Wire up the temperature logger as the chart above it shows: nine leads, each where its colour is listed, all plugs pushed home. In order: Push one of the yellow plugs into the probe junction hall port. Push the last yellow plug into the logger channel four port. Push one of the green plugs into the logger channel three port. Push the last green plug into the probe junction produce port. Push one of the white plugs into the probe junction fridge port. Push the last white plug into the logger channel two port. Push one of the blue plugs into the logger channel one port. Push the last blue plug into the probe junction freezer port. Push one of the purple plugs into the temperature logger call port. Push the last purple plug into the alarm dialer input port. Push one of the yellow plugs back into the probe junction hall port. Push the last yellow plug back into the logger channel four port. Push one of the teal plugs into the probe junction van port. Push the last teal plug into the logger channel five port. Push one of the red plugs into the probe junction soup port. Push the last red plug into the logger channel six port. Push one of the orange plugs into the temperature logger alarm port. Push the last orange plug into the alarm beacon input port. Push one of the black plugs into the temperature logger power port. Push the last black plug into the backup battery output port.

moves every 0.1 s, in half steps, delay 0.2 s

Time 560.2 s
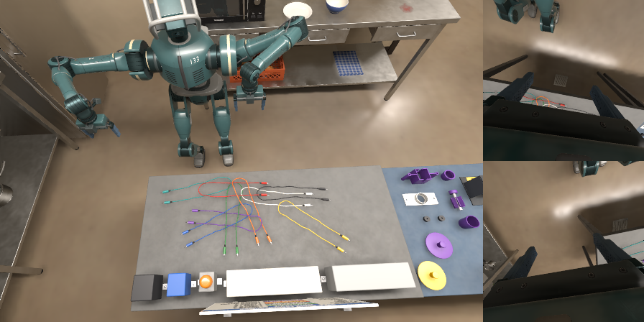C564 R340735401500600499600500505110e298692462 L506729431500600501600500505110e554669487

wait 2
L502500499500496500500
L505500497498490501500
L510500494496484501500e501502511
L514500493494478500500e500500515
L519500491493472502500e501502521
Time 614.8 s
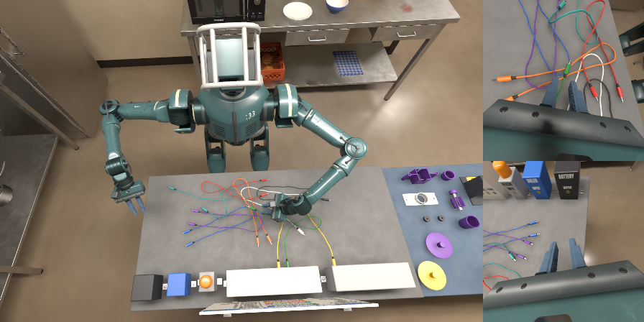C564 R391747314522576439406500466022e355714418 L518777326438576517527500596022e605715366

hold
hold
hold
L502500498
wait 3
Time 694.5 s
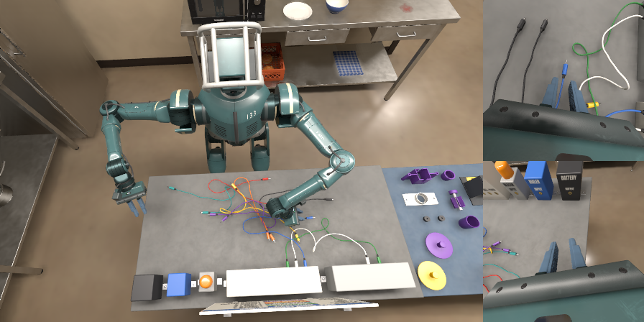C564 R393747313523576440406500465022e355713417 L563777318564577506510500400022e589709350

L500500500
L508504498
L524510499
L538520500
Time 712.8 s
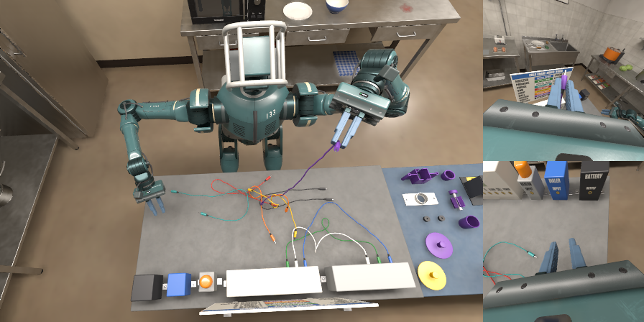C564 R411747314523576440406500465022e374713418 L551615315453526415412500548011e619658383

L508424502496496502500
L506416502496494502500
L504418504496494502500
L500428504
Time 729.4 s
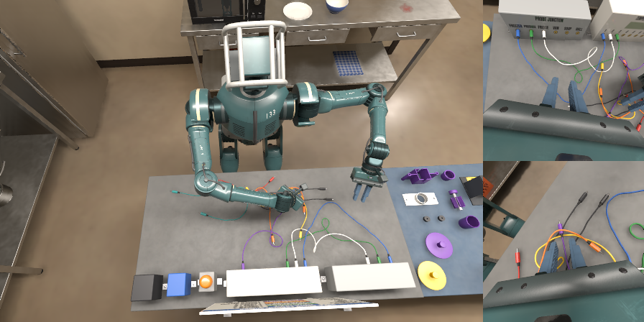C564 R558772344540582541573499431022e464712333 L616748326484577438403500524022e640711434

R507524512496500504500
R504508504
hold
hold
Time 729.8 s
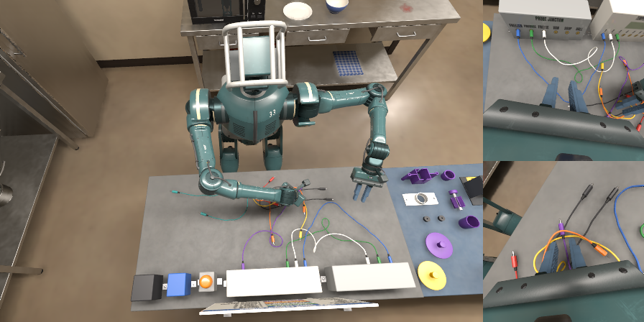C564 R560776346536585538573499431022e467711334 L616748326484577438403500524022e640711434

R511500513500500500493
R525504525
R530516532
R528528528
R519534521
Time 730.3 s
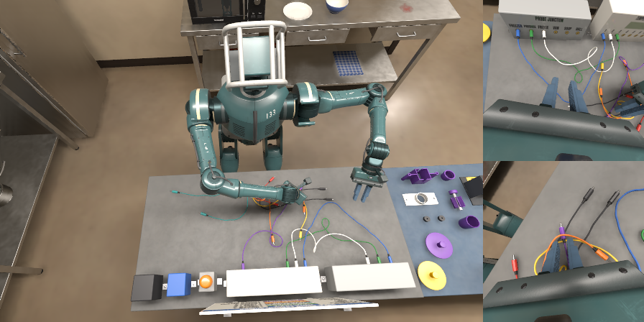C564 R563777350536585538573499431015e472712335 L616748326484577438403500524022e640711434

R509534513
R504528504
R502522502
R500516502500498502492
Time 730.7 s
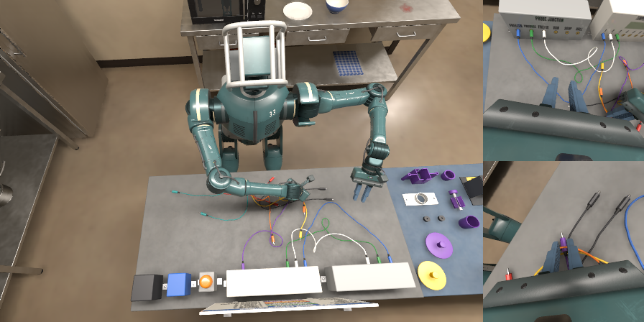C564 R567784353536585538573499431015e475715336 L616748326484577438403500524022e640711434

R500514502500498502493
R500514502500500500493
R500512502500500500495
hold
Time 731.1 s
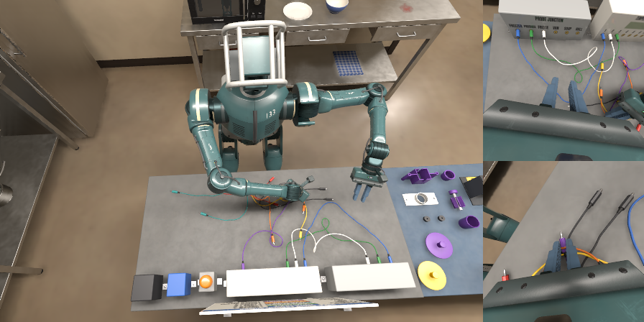C564 R567784353536585538573499432010e475716336 L616748326484577438403500524022e640711434

hold
hold
hold
hold
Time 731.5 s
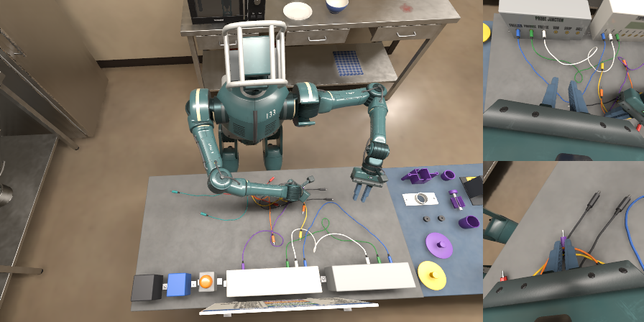C564 R567784353537585538573498431007e475716336 L616748326484577438403500524022e640711434

hold
R494514504502500504515
hold
hold
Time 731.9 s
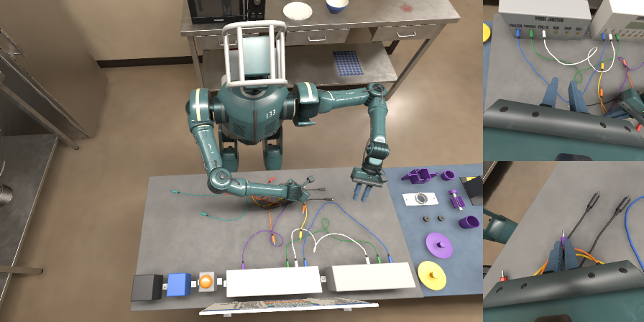C564 R567784353538585537573498431006e475716336 L616748326484577438403500524022e640711434

R496510506500498502500
hold
hold
R492492500
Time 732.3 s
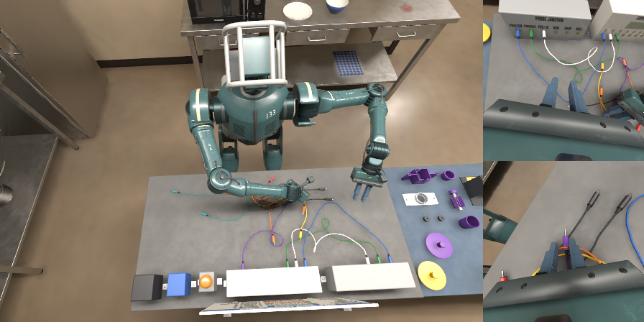C564 R567785353537585537573498431021e475716336 L616748326484577438403500524022e640711434

R488474493
R479460479
R470454468
R468464468
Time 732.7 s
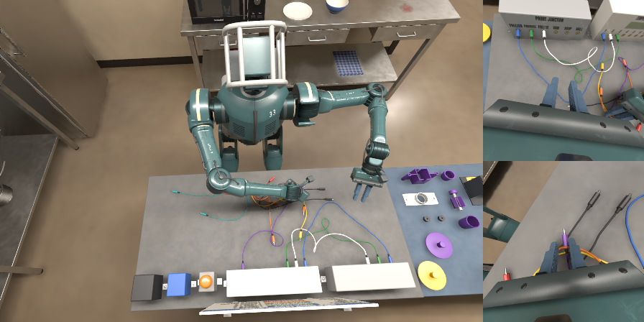C564 R566781352537585538573499432022e472713335 L616748326484577438403500524022e640711434

R475476475
R487488485
hold
hold
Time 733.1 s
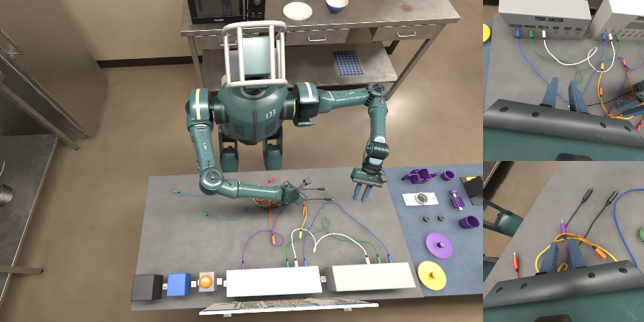C564 R560775346536585538573499432022e467710333 L616748326484576438403500524022e640711434

hold
R515504515500502502492
R530510528
R540520536500502500500
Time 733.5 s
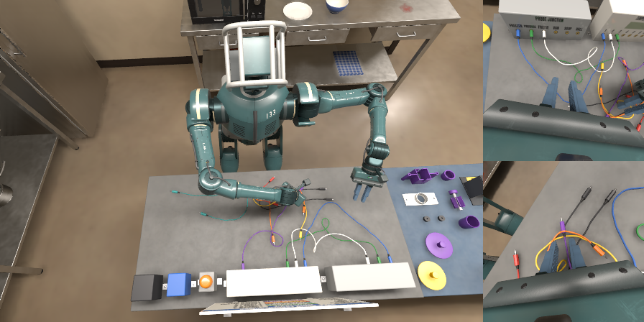C564 R560774346536585538573499431022e468710334 L616748326484577438403500524022e640711434

R536532534500504500500
R527540526
R515542515
R506534506
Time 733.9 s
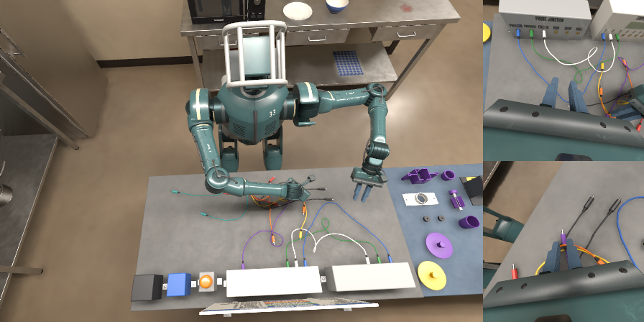C564 R567779353536585537571500430014e476714336 L616748326484577438403500524022e640711434

R502524502500500498506
R502512502
hold
hold
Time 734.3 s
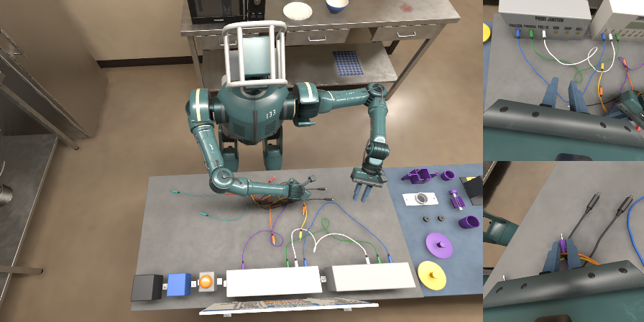C564 R569785354537585537571500430014e477717337 L616748326484577438403500524022e640711434

hold
R496500496
R494500494500500500480
R494500494
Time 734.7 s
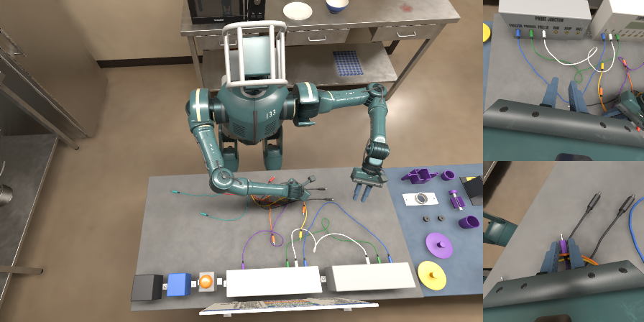C564 R569786355537585537571500430020e476717337 L616748326484577438403500524022e640711434

R498500498
hold
hold
hold
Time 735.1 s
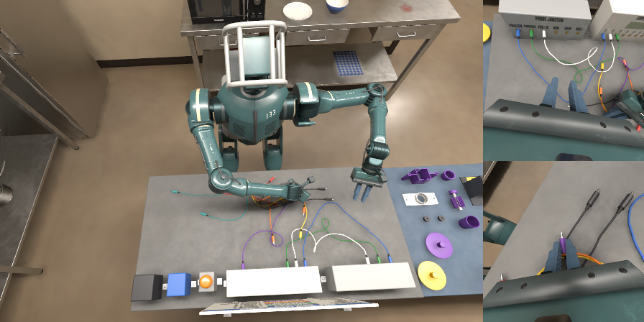C564 R568786354537585537571500430010e476717337 L616748326484577438403500524022e640711434

hold
hold
R486476493500516502500e477468489
R467454482500532502500e453438477
R434448462500546500500
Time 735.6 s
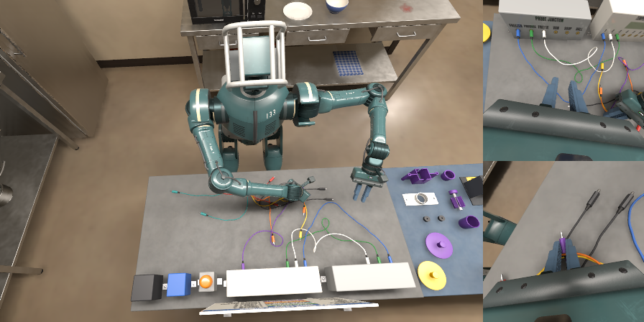C564 R568786354537585537571500429010e475715336 L616748326484577438403500524022e640711434

R405456448500552500500
R389462440500556500500
R385472439502554502500
R383482439502552502500
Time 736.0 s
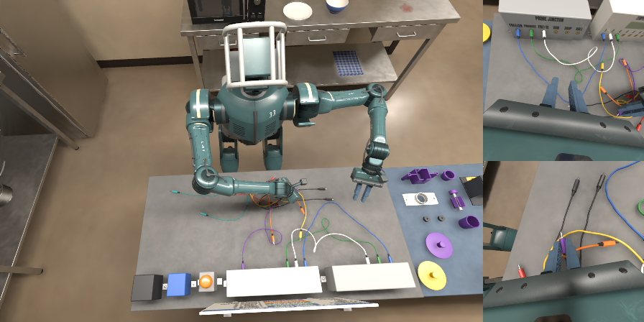C564 R552776345547585521542499409010e454698332 L616748326484577438403500524022e640712434

R381488437500552502500e401436522
R381490437500552502500e408442529
R383492437502552502500e402470532
R385496439502552502500e394508536 L500502500
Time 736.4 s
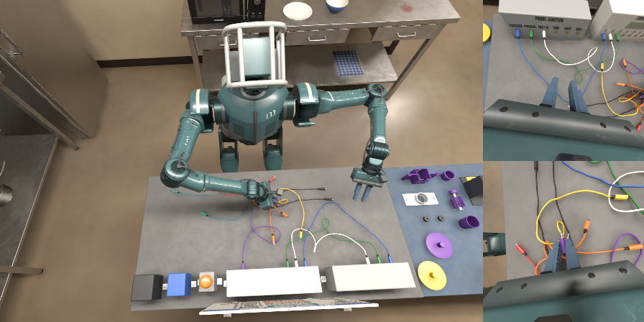C564 R528772332552586502505499400010e432685336 L616748326484576437403500524022e640711434

R381498437500552502500e389524544
R383498437500550502500e395530550
R384500435500552502500e407534553
R384502435500552502500e423524554
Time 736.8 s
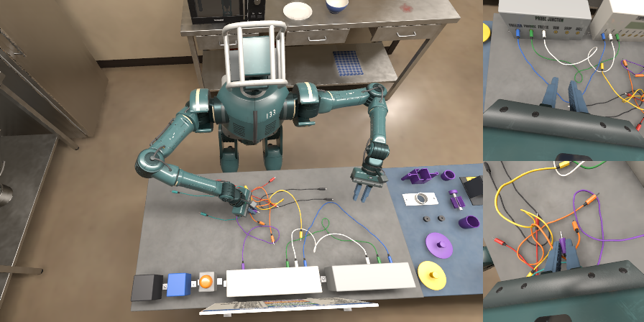C564 R503770318549586483468500405010e409689345 L616748326484577438403500524022e640711434

R382502433500552502500e435518552
R384502433500552502500e445526549
R384504433500552502500
R384506433500552502500
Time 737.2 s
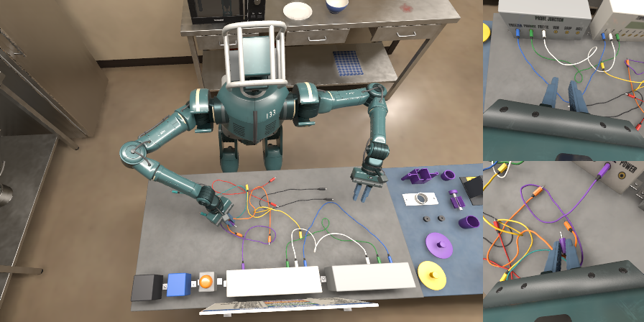C564 R479770305539586467435500424010e395694356 L616748326484576438403500524022e640711434

R384506431500552502500
R386508429500554502500e487506515
R390512428500552500500e500502500
R402514428500550500500
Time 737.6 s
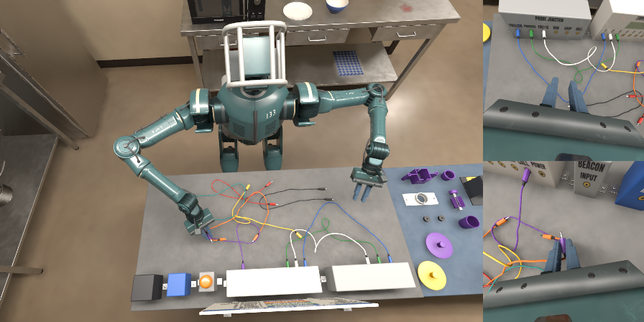C564 R454772290523587456411500454010e389697362 L616748326484576438403500524022e640711434

R416516435500546502500
R443516447500536502500
R468516460500524502500
R487510479
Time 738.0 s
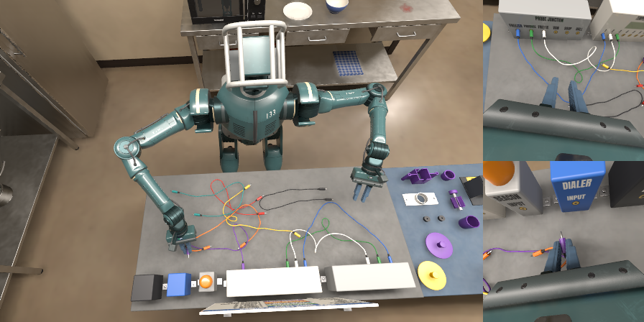C564 R436774278508587451401500484010e391698360 L616748326484577438403500524022e640711434

hold
R500498500498500500500
hold
hold
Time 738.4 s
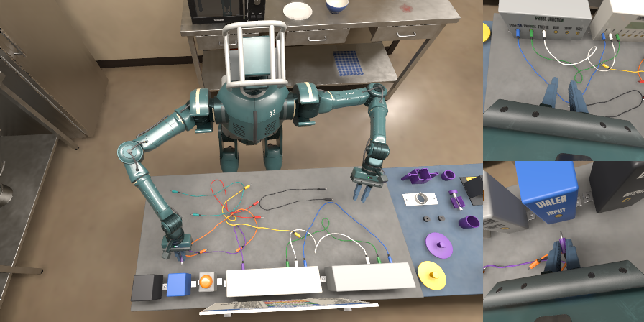C564 R432777272502587450400500495010e393699357 L616748326484577438403500524022e640711434

R499502488500502500500
R497504476502502500500
R500504470
R502502470
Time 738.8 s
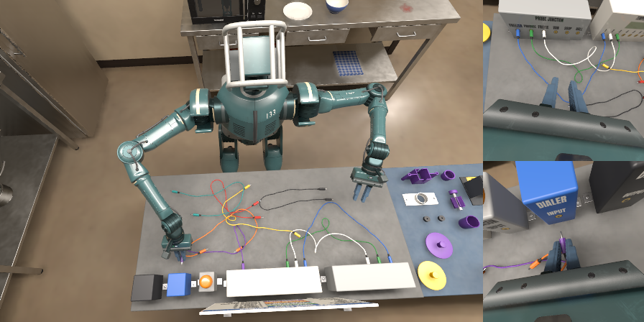C564 R432777271502587450400500496010e395699356 L616748326484577438403500524022e640711434

R501502476
R501500482
R501500486
R501500486
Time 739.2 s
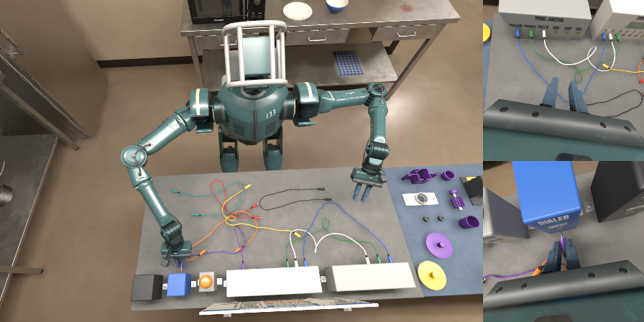C564 R432777265502587451400500496010e398700353 L616748326484577438403500524022e640711434

R501500484
R501500480
R501498474
R500496472
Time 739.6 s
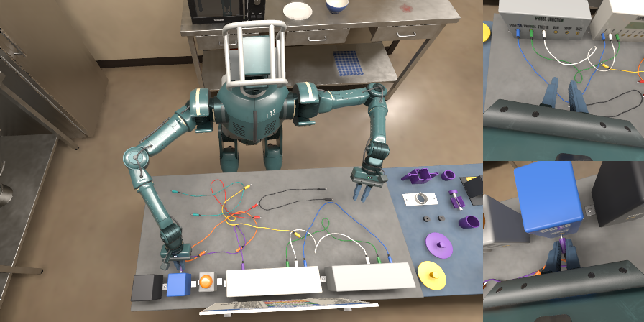C564 R432777263502587451400500496010e400701351 L616748326484576437403500524022e640711434

R500494472
R499494482
R499498490
R500500498
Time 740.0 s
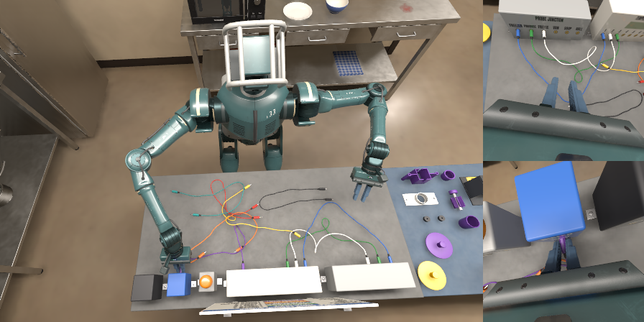C564 R432777261502588453400500496010e401701350 L616748327484576437403500524022e640711434

R500500500
hold
R500500498498500500500
hold
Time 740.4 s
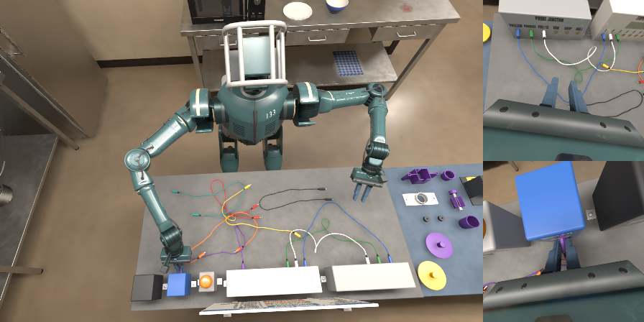C564 R432777261502587451400500496010e400701350 L616748326484577438403500524022e640711434

hold
hold
R500500500500500500512
hold
hold
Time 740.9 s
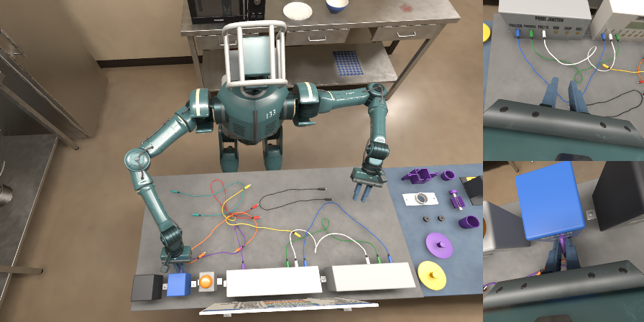C564 R432777261502587451400500496015e400701350 L616748326484577438403500524022e640711434

hold
L500500500500498500500
R497482514498498500500e487480513 L488504497500490500500
R494458534496496500500e466472534 L472512492502478500500
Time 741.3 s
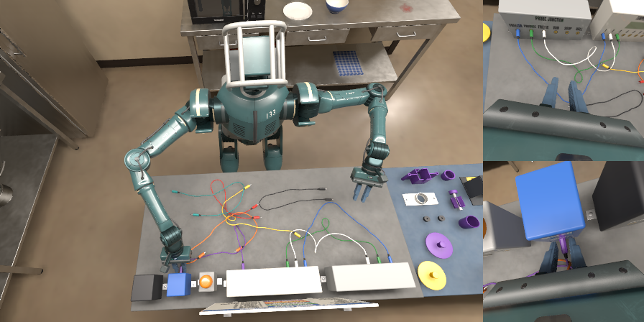C564 R432777261502587451400500496022e400701350 L616748326485577437403500523022e640711434

R485440557496492500500e444468561 L447520485502466500500
R476436577496490500500 L427528480502460500500
R469440588494486498500 L413532477500456502500
R462446596492484498500 L409534475500454502500
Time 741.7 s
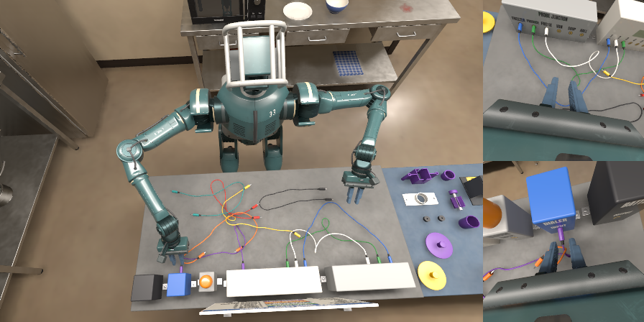C564 R429766272504585448400500491022e390695362 L606752323499577436400500502022e642707425

R458452604492482498500 L405536475500454502500
R454456608490482497500 L403538472502454502500e449458305
R454458608490480497500 L402540470502452502500e415470299
R454462604490480497500 L400540468502450500500
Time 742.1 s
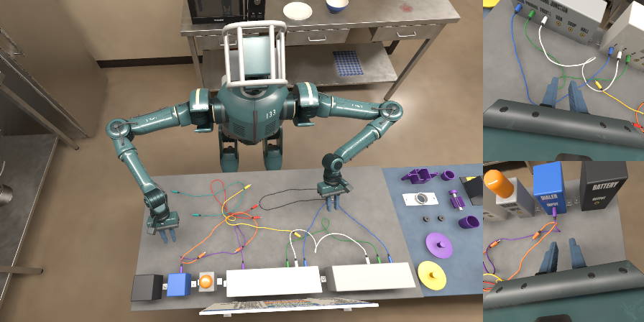C564 R421755293512581443402500479022e376700389 L587759318519577439405500470022e638698390

R461472588492482498500 L400540470502450500500
R470478564494486498500 L398542470500450500500
R482486539496490498500 L402542470500450500500
R491496518e505518522 L410542471500454502500
